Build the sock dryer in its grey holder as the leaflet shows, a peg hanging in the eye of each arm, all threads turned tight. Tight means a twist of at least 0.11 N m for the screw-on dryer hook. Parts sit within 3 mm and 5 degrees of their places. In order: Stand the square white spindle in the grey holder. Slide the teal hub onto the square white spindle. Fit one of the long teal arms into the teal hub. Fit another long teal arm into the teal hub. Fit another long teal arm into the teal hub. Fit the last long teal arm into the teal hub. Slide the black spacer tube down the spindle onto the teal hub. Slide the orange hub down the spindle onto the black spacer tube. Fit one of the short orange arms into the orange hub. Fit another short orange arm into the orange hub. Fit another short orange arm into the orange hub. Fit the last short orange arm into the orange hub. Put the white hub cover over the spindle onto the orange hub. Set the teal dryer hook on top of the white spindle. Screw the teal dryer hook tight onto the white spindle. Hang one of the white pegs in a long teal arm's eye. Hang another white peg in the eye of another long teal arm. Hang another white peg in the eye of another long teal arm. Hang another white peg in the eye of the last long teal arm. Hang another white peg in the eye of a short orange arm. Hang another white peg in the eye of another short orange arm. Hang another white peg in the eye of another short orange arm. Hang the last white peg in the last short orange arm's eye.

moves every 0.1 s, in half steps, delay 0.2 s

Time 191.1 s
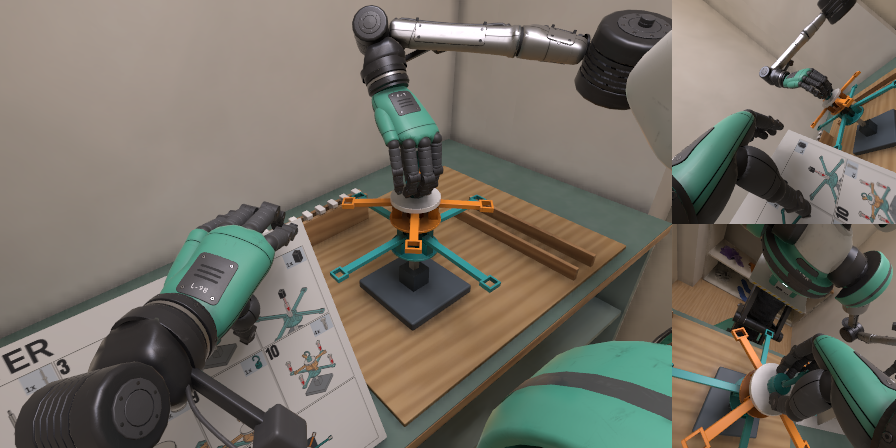C535 R522583391501600499535499406026t515525625i521566626m503566625r488564622l472567609e587545392 L474575332501574567463563432096t515512623i521394624m504394625r487393622l472396602e486613232

R500502500500598500500t501511497i500493499m500500499e594492536
R500500500500620500500t501517496i500491498m500499499e618496537
R500498500499626502500t503518495i500490497m500497498
R499498497499626502500t503516496m500496499
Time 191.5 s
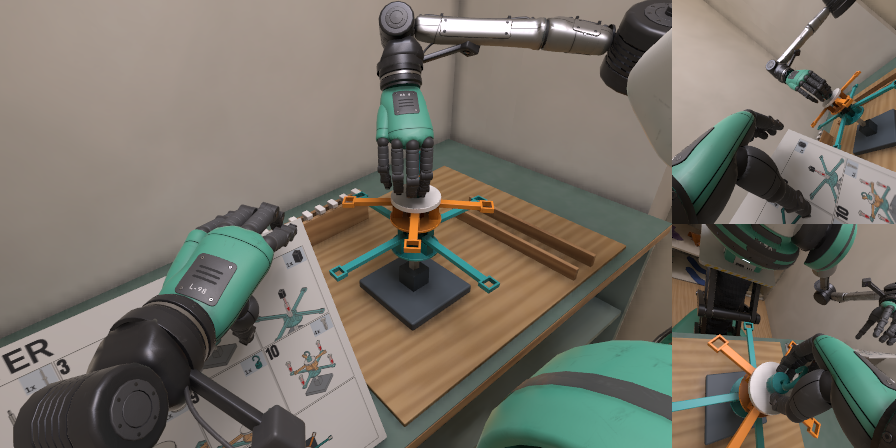C535 R522583391502600500478501402024t514527624i521566625m504565625r488561622l472563609e602543397 L474575332501574567463563432096t515512623i521394624m504394625r487393622l472396602e486613232

R499496497499624502500t504515496i499489497m500495499r500499500l500499500e610466497
R499498497499620502500
R499498497501616503500e568434469
R499498497501610503500
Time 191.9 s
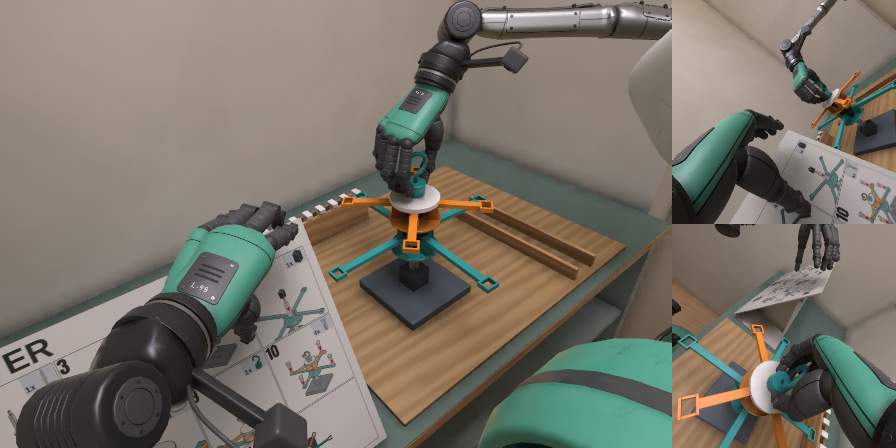C535 R521584391502600500412501453022t514528624i521566625m504564625r488560622l472562609e623538398 L474575333501574567463563432096t515512623i521394624m504394625r487393622l472396602e486613232

R498496499501606503500e517408447
R498498499500604500500
R498498499500604500500
R497498501503606499500e454436448
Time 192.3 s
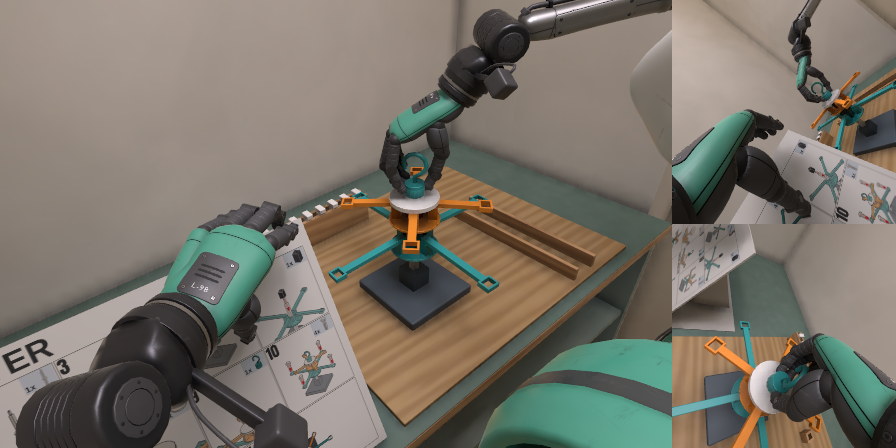C535 R521584391501600498403501525022t514528624i521566625m504564625r488560622l472562609e628522388 L474575332501574567463563432096t515512623i521394624m504394625r487393622l472396602e486613232

R497498501503612499500e437478480
R497500503503620499500e419510506
R499498504503624499500
R499498504503626497500
